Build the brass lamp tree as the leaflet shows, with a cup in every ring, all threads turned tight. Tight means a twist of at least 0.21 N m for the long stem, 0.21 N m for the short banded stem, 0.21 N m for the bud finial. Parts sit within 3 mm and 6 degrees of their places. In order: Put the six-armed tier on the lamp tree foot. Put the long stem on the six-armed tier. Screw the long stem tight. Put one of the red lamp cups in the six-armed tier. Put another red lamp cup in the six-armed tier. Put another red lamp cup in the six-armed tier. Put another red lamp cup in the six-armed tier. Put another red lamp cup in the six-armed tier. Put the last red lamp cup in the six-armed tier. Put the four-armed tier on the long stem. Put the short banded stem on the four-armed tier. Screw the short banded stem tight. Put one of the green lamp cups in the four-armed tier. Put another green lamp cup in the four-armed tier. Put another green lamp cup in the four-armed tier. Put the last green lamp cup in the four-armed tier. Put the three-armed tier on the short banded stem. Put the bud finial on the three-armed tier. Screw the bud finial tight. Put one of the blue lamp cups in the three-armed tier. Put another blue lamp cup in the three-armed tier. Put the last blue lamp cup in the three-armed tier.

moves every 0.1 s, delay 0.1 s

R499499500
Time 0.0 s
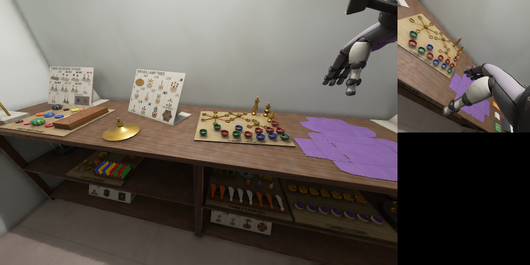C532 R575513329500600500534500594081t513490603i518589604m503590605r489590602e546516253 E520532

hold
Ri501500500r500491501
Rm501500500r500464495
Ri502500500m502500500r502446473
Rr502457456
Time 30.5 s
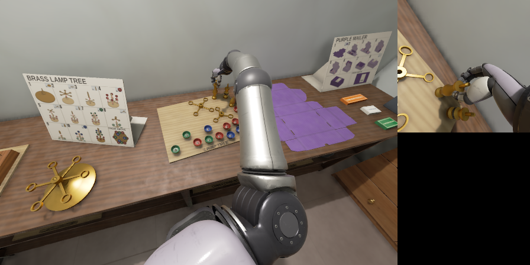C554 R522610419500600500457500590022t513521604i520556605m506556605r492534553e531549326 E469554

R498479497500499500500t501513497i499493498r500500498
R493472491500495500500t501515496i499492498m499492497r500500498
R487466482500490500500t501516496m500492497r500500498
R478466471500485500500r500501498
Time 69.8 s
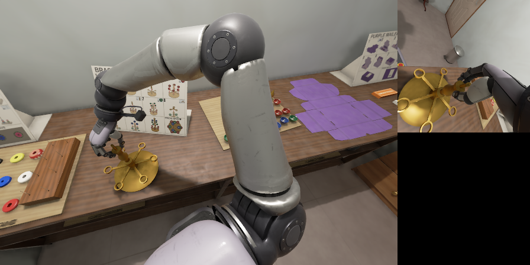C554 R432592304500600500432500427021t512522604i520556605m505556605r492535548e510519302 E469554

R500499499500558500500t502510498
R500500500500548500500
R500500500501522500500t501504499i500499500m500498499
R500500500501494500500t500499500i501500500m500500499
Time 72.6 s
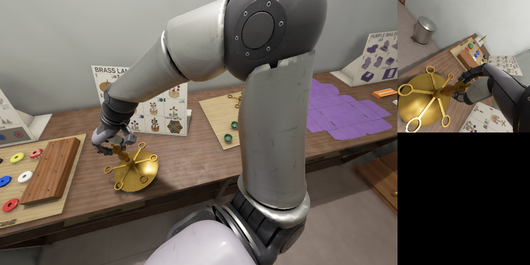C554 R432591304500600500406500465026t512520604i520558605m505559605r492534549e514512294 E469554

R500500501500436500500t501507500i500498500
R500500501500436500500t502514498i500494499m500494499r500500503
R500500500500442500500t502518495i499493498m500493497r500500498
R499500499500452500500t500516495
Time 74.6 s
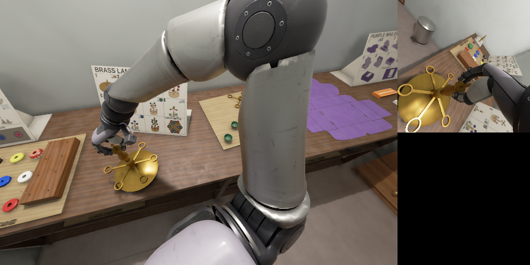C554 R432591304500600500406500465026t512520604i520557605m505559605r492534548e514512294 E469554

R500500500500436500500t501506499i500499500m500498499
R500500500500436500500t501502500i500500501m500499500
R500499500500443500500t500503500i500499500m500499500
R499499499499452500500t500508498i499496499m500497499r500501499
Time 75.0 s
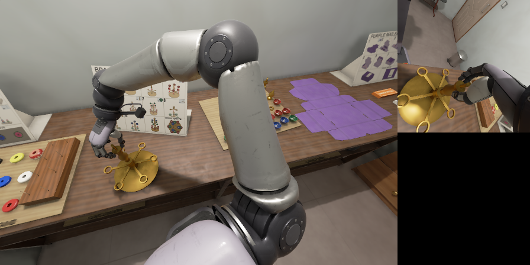C554 R432592304500600501456501410025t513521604i520558605m505559605r492533555e507524306 E469554

R499499498500478500500t501515496i499493498m500493498r500500497
R500500498500506500500t501516495i499492498m500493498
R501499498500533500500r500500498
R501499498500551500500m500494498r500500498e532472491
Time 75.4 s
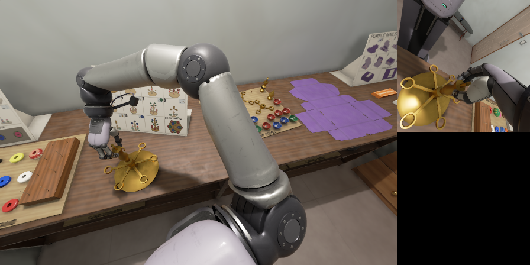C554 R432592304500600500489500401021t514523604i520557605m505557604r492534553e501529308 E469554

R500499498500560500500r500500498
R500499498500564500500r500500498
R499499498500565500500
R499499498500564500500t502516495r500500498
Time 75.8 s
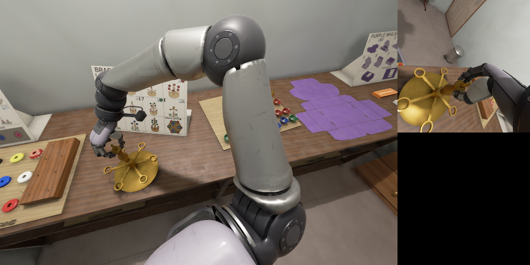C554 R432592304500600500432500427021t512523604i520556605m506557604r492534551e511519303 E469554

R499499499500558500500
R499499499500549501500
R500499500500533501500r500501499
hold
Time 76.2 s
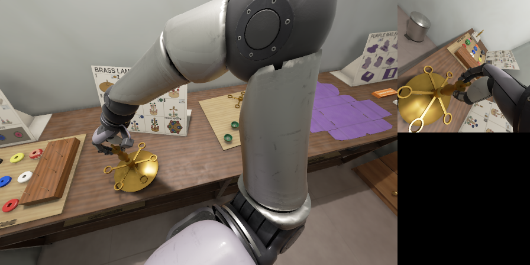C554 R432592304500600500401500487021t512523604i520556605m506557604r492534549e514509288 E469554

hold
hold
Rt503515496m499493498r500501499
hold
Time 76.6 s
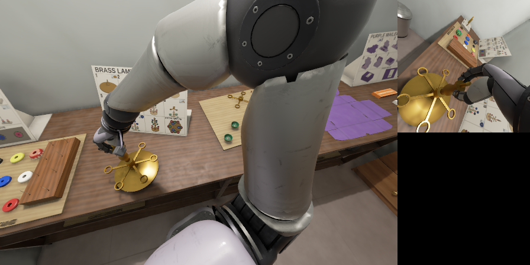C554 R433592304500600500400500502021t512523604i520557605m506557604r492535548e514507284 E469554

hold
Rt502513496i499494498m500494498
R499500499500490500500t501506498i500498499m500498499
R499500499500477500500t500499500i500501500m500501500e504509524
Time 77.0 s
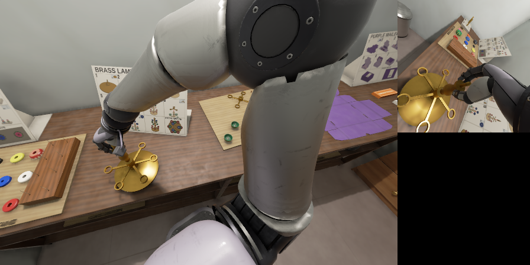C554 R433592304500600500400500502021t513523604i520557605m505557605r492536547e513507284 E469554

R499499499500461500500t500498500i500502500m500502500
R499499499500448500500t499497500i500503500m500503500
R500500500500440500500t499497500i500504500m500504500
R500500501500437500500t499500500i500499500m501499500r500498508
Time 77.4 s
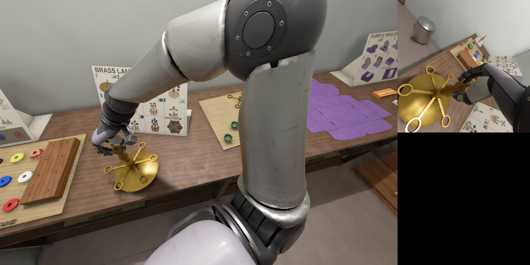C554 R432592304500600500406500465026t514520604i520559605m505559605r492536547e514512295 E469554

R500501501500436500500t499503500i500499500m501499500
R500500501500436500500t500510499i499496500m500496500r500499505
R500500500500442500500t501515496i499494499m500494498r500501499
R500500499500452500500t501516496i499494499m499494498r500500497
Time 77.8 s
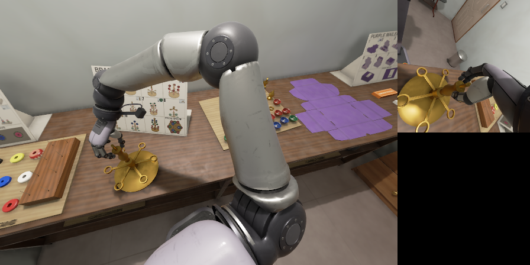C554 R432592304500600500456500410025t513521604i520559605m506559605r492534554e507524307 E469554

R500500498500478500500t500516496i499492499m500493498
R500499497500506499500t500515496i499492498m500493498r500500498e502495497
R500499497500533499500r500500498
R500500498500551500500t500515495r500500498
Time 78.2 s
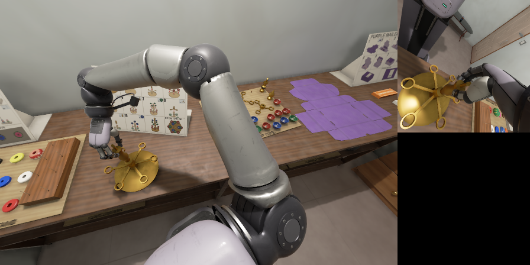C554 R433592304500600500489500401021t514523604i519557605m505557604r492534551e501530308 E469554

R499499498500560500500
R499499498500564500500i500494498r500501498
R499499498500565500500e523463463
R499499499500564500500
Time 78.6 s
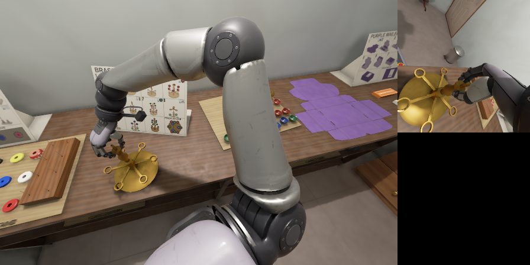C554 R432592304500600500432500427021t513523604i520556605m505557604r492534549e511520304 E469554

R499499499500558501500
R499499500501548501500t502514496i499496499m500495498r500501499
R499499500501523501500t501506499i499498500m500498500
R499499500501494500500t500499500i500501500m500501500r500500501
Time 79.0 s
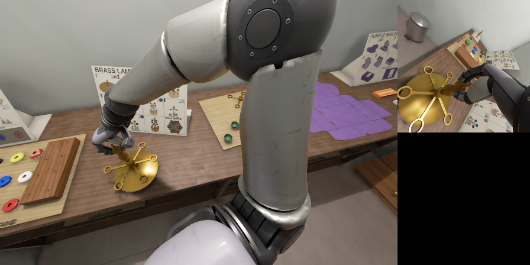C554 R432592304500600500401500487021t512523604i520556604m505557604r492535548e514509289 E469554

R499500500500467500500t500498500i500502500m500501500r500499501
R499500500500449500500t500497500i500503500m500503500e500527547
R500500501500440500500t500497500i500504500m500504500
R500500501500436500500t501500500i500499501m500498501r500499507
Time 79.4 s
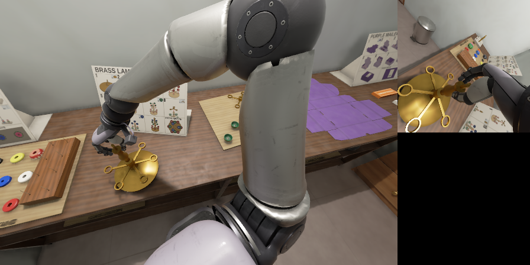C554 R432592304500600500406500465026t512520604i520558605m506559605r492535548e515512295 E469554

R500500500500436500500t501504499i500500501m500498500
R500500500500436500500t501510498i499496500m500495499r500500504
R500500500500443500500t501516496i499494498m500494497r500501498
R500500499500452499500t501517496i499493498m499493498
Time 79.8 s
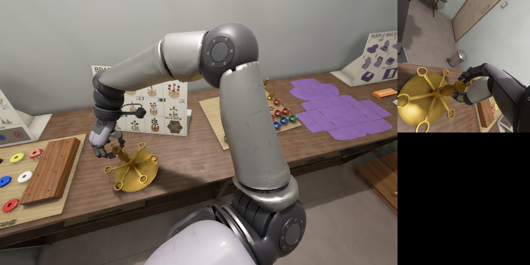C554 R432592304500600501456500410025t513521604i520558605m506558605r492534554e507525307 E469554

R499499498500478499500
R499499497500506500500r500500498
R500499497500533500500t499514496r500500498e522481496
R500499498500551500500r500500498
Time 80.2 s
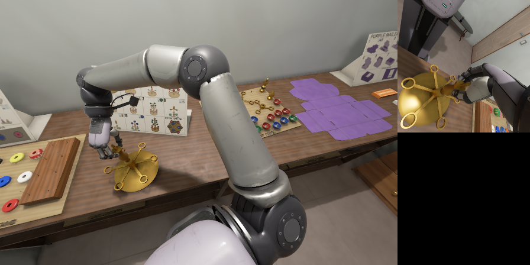C554 R433592304500600500489500401021t515523604i520557605m505557605r492535551e501530309 E469554

R499500498500560500500
R499500498500564500500r500500498
R499500498500565500500
R499500499499565500500e513463453
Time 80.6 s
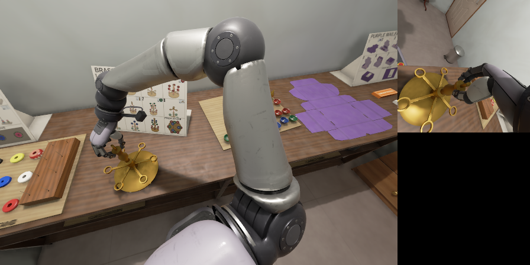C554 R432592304500600501432501427021t513523604i520557605m505558605r492535549e511520304 E469554

R499500499500558501500r500501499
R499499500500548501500t500513496i500496499
R499499500501523500500t500505499i500498500m500498499
R499500501500494500500t501499500i500501500m500501500r500499501
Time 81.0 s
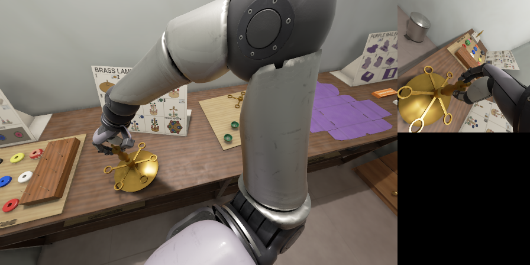C554 R432592304500600500401500487021t512523604i520556605m505558605r492535548e514509289 E469554

R499500501500467500500t501498500i500502500m500502500
R499500501500449500500t501497500i500504500m500503500
R499500501500440500500t500497500i500505500m500504500e492534548
R499500500500437500500t500499500i500499500m501498500r500499507
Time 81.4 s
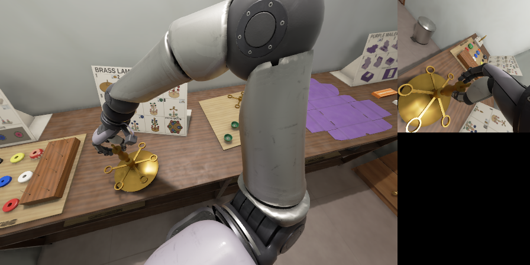C554 R432592304500600500406500465027t513520604i520559605m505560605r492534548e515512296 E469554

R500500500500436500500t500503500i500499500m501499500
R500500500500436500500t500508499i500496500m500496500r500500504
R501500500500442500500t501514497i499495499m500495498r500501499
R500500499500452500500t501516496i499493499m500493498r500500497
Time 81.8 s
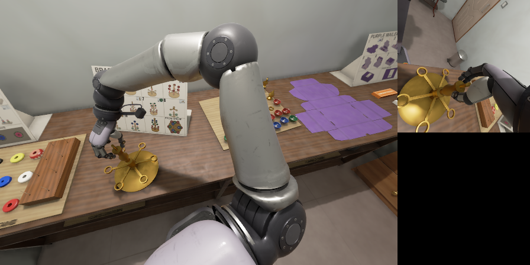C554 R432592304500600500456500410026t513521604i520559605m505559605r492533555e507525308 E469554

R499499498500478500500t500514496
R500499497500506500500t500515496i499492498m500493498r500500498
R500499498500533500500t499515496r500500498
R500499498500551500500r500500498e533472491
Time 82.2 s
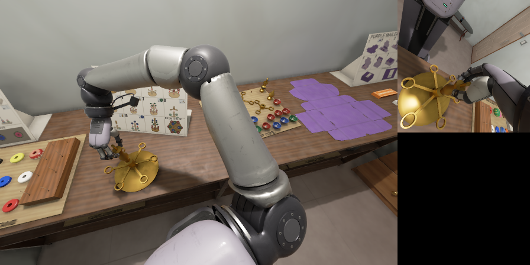C554 R433592304500600500489500401021t514523604i520557605m505558605r492534552e501530309 E469554

R499499498500561500500r500500498
R499499498499564500500
R499499498499565500500
R499499499500564500500t502516495i499494499r500501498
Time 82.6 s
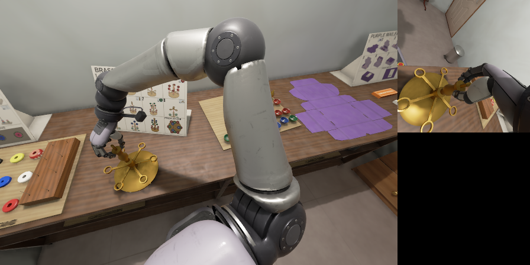C554 R432592304500600500432501427021t512523604i520556605m505557605r492534549e512520305 E469554

R499499499500558500500
R499499500501548501500t503514496i499495499m500495498
R499499500501523501500t501506499i500498499m500498499r500500501
R499499500501494501500t500499500i500500499m500501500r500499501e501503505
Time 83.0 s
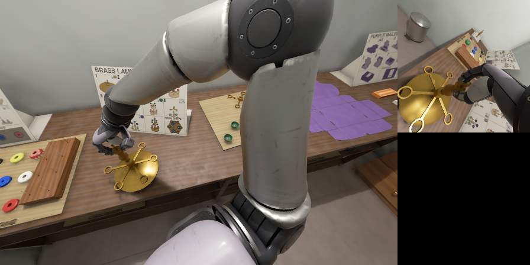C554 R432592304500600500401500487021t512523604i520556605m505558605r492535547e515509290 E469554

R499500500500467500500t500498500i500502500m500501500r500499501
R499500501500449500500t500497500i500503500m500503500
R499500501500440500500t500497500i500505500m500504500
R500500501500436500500t501501500i500499501m500498501r500500507e482538542
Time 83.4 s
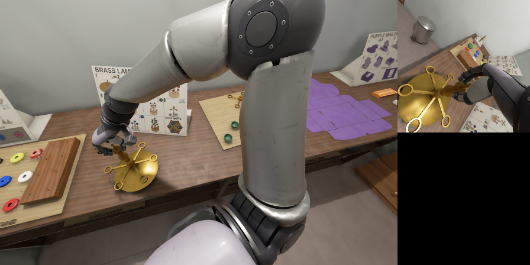C554 R432592303500600500406500465026t512520604i520558605m505559605r492534549e515512296 E469554

R500500501500435500500t501505499i500499500m500498500
R500500500500436500500t501511498i500496500m500495499r500500504
R500500499500443500500t501516496i499494498m500494497r500501498
R500500499499452500500t501517495i499493498m500494497r500500497
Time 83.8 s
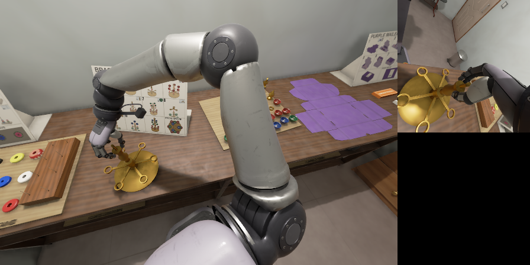C554 R432592304500600501456500410024t513521604i520558605m505559605r492534555e508525308 E469554

R499499498500467499500m500494498
Rr500500498
Rr500500498
R500499497500499500500r500500498
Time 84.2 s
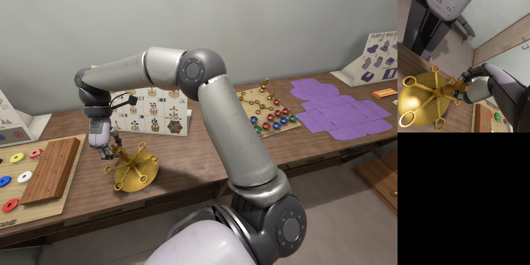C554 R433592304500600500499500400021t514524604i520557605m505558604r492534551e499532309 E469554

Rt499515496r500500498
hold
Rt500523492i499489498m499490497r500501499
Rt503535482i498483494m499484493
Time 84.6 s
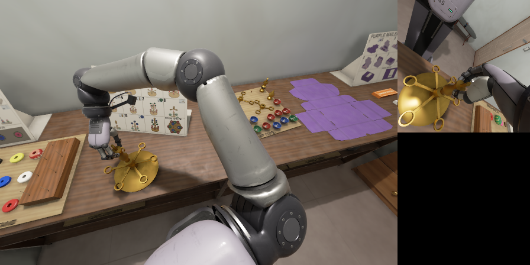C554 R432592304500600500500500400021t514524604i520557605m505558604r492534549e499532309 E469554

R500499498500503500500t504539479i498481493m499482492r499501499
R500500498500510500500t504540477i498480492m500481491
R500499497500518500500t504539478r500501499
R500499497500523500500r500501499
R500499497500525500500
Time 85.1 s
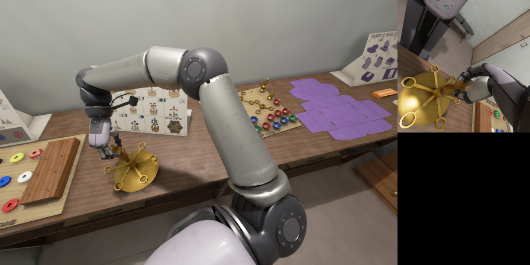C554 R432592304500600500491500400019t513524604i522555605m507557604r491535548e501531309 E469554

R500499498500525500500
R499499498500525500500t508540477i495483493m496480491
R499499498500525500500
R499499498500526500500
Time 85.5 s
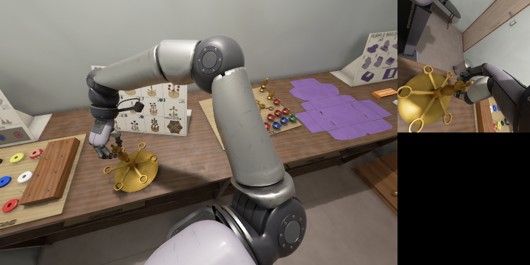C554 R432592304500600500464500407019t509524604i522554604m508557604r491536547e506527309 E469554

R498499499500526500500t510540477i497482493e513484490
R498499499500525500500
R498499499500525500500
R499500499500525500500
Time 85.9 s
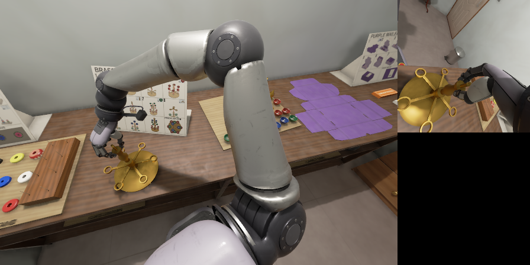C554 R432592304500600500438500421019t511524604i520555605m507557604r491536547e511522306 E469554

R499500499500525500500
R499499499500525500500
R499499499500525500500t509540476
R499499499500525500500
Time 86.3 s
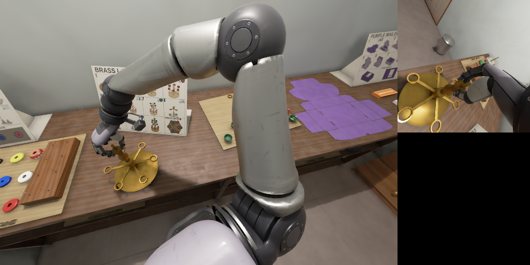C554 R432592304500600500418500443019t512524604i520555605m506557604r491536547e514517302 E469554

R499500499500525500500
R499500498500524500500
R499499498500524500500
R499499498500524500500
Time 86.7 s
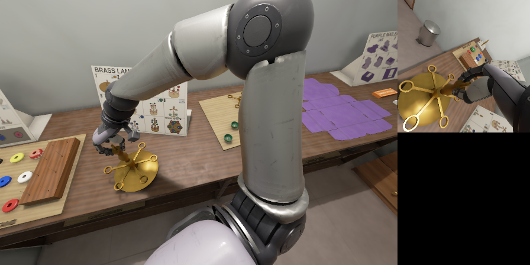C554 R432592304500600500405500469019t515524604i520556605m506557604r491536547e516512296 E469554

R499499499500525500500
R499499499501522500500
R499499499501515500500
hold
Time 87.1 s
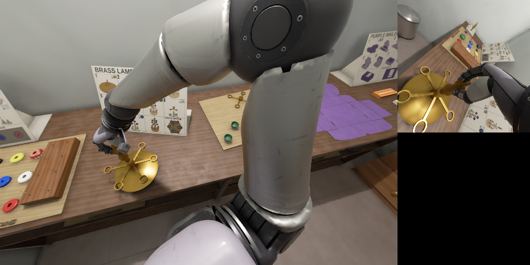C554 R432592304500600500400500496019t515524604i520556605m506557604r491536547e514508287 E469554

R499499499500502500500
hold
hold
Rt503526489i498487496m498488495
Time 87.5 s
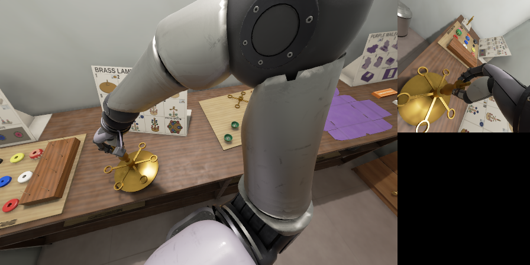C554 R433592304500600500400500502019t515525604i520556605m506557604r491536547e514507284 E469554

Rt500505499i500498500m500498500
Rt500499500i500501500m501501500
Rt500498500i500503500m501503500
Rt501498500i500504500m501503500
Rt500493500i500506500m500506500r500499501
Rt499491500i500506500m499507500r500499504
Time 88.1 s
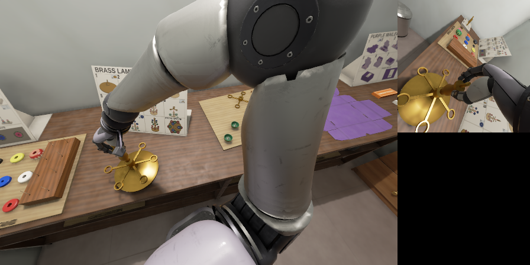C554 R432592304500600500400500502026t515521605i520559605m506560605r491536547e514507284 E469554

Rt498494500i500503500m499503500r500499504
Rr500499505
Rt499500500r500499504
Rr500499504
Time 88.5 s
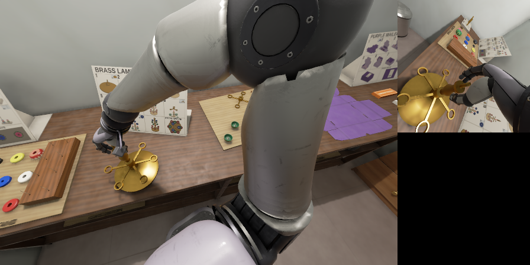C554 R432592304500600500400500502038t513514605i520564605m506565605r491535551e514507284 E469554

hold
R499499499500495500500
R499499499500484500500
R499499499500469500500
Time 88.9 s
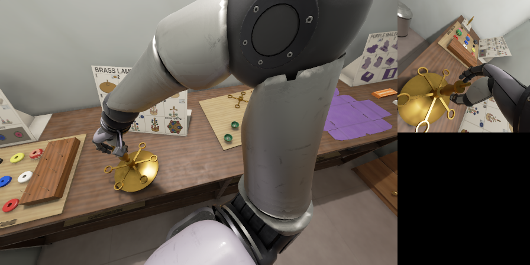C554 R432592304500600500400500501038t513514605i520564605m506564605r491534555e514507285 E469554

R500500500500454500500e505525547
R500500501500443500500
R500500501500438500500
R500500501500436500500
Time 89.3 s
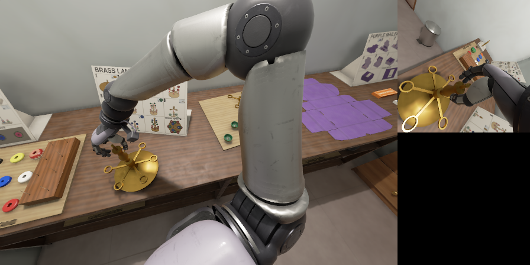C554 R432591303500600500410500456038t513514605i520564605m506564605r491534555e515514298 E469554

R500500500500436500500
R500500500500439500500
R500500499500447500500
R500499499499459499500
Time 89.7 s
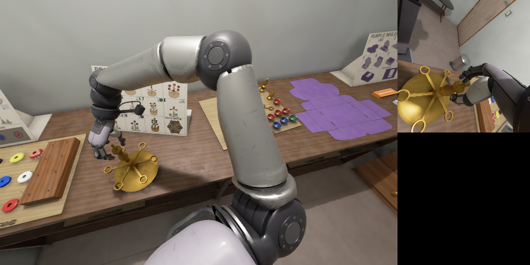C554 R432592304500600501464500407038t513514605i520564605m506564605r491534555e506527309 E469554

R501499498500476499500
hold
R500499499500497500500
R500499499
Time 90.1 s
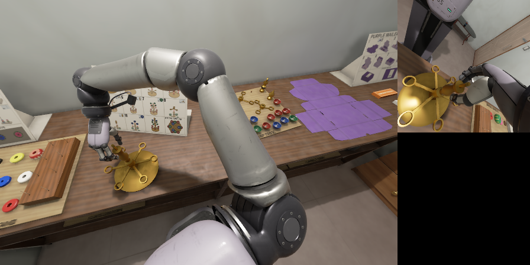C554 R432592304500600500500500400038t513514605i520564605m506564605r491534555e499532309 E469554

hold
Rt499505500i500495500m500495500
hold
Rt500505500i499495500
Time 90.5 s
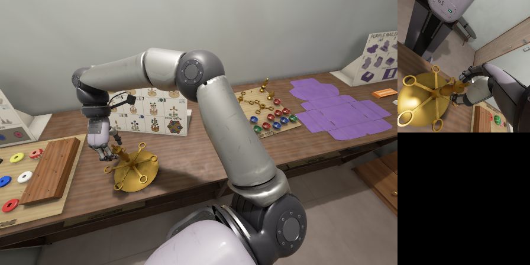C554 R432591304500600500501500400036t513515605i520563605m506563605r491534555e499533309 E469554

Rt500505500i499495500m500495500
Rt500504500i500495500
Rt500505500i500495500m500495500
Rt500504499i500498499m500499499
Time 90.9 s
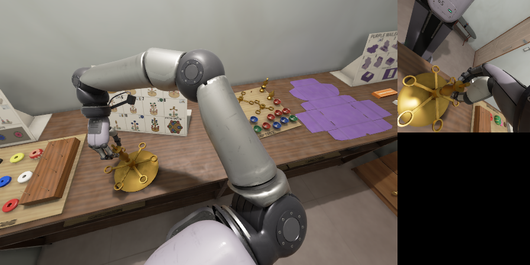C554 R432591304500600500500500400024t513520605i520557606m506557605r491534555e499533309 E469554

R500500499t502521494i499490497m499491497r500500499
Rt504535484i498483494m499484493r500500497
Rt505541477i497479491m499481490
Rt505540478
Rt505540478i496478491m498480490r500500498
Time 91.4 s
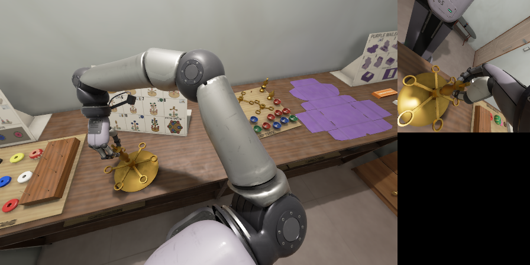C554 R432592304500600500500500400019t513523604i521555605m506555605r491534553e499533309 E469554

Rr500500498
Rr500500498
hold
Rt507541476r500501498
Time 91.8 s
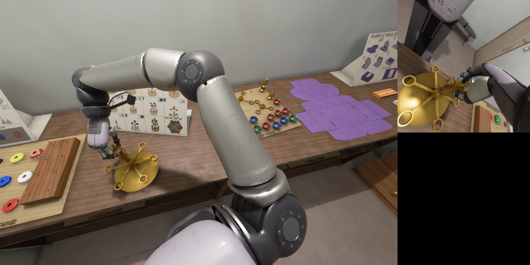C554 R432592304500600500500500400019t512523604i521554605m509555605r491534550e499533309 E469554

hold
R501499499500506500500
R501499499500514500500t507541477r500501498
R501499499500521500500
R501499499500524500500
R500499499500525500500e517485497
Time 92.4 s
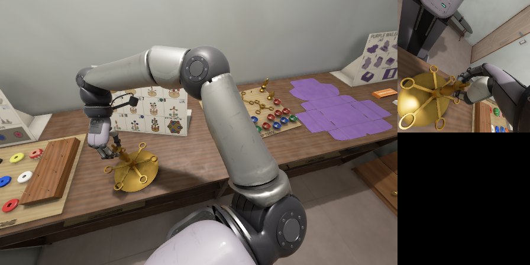C554 R432592304500600500488500401019t510523604i521554605m509555605r491535548e501531310 E469554

R500499499500525500500t511541477m495478490r500501499
R500499499500525500500
R500499499500525500500
R499499499500525500500t513541476m495477488
